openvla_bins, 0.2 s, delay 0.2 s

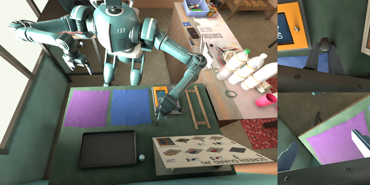R -350 -137 772, -4 49 87, 97 23 -9, 110. L 132 150 759, -3 50 87, -27 83 -49, 18. Base. Camera 798, 4 -49 -87

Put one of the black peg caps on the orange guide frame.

128 128 128 128 128 128 255 136 119 133 128 130 132 0 128 128 128
